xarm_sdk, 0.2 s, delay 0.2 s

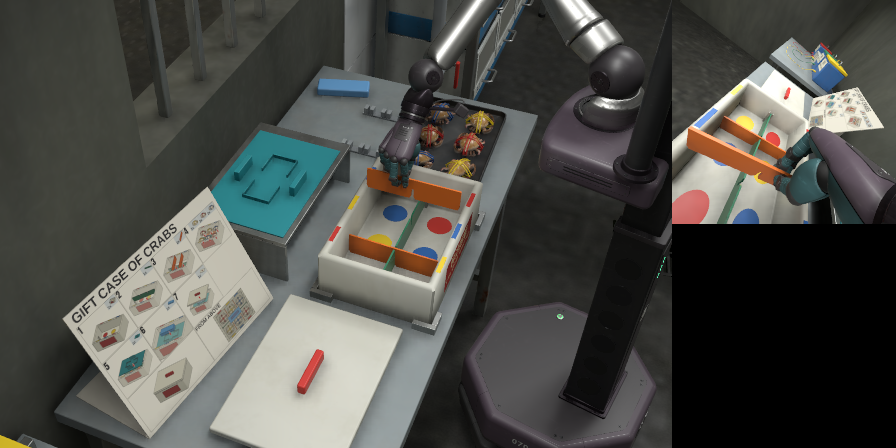R 394 304 179, -1 4 -100, -7 100 4, 0, tips 14 37 124, 23 50 125, 6 52 125, -10 43 56, -22 42 51. Base. Camera -289 1613 1429, 40 -61 -69, -83 -55 0
arm.set_servo_cartesian([393.8, 303.5, 178.9, 177.6, -0.4, -176.1])
arm.set_gripper_position(0)
arm.move_thumb(14.3, 36.6, 123.9)
arm.move_index(22.9, 49.5, 125.3)
arm.move_middle(5.9, 52.3, 125.0)
arm.move_ring(-10.2, 43.0, 55.9)
arm.move_little(-22.3, 42.2, 51.0)
base.move(0.0, 0.0, 0.0)

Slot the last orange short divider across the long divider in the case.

arm.set_servo_cartesian([392.9, 303.3, 145.7, 177.2, -0.7, -177.1])
arm.move_thumb(18.0, 51.6, 118.9)
arm.move_index(22.1, 45.8, 123.1)
arm.move_middle(5.8, 48.0, 122.8)
arm.move_ring(-10.6, 42.5, 55.7)
arm.move_little(-21.7, 41.8, 50.9)
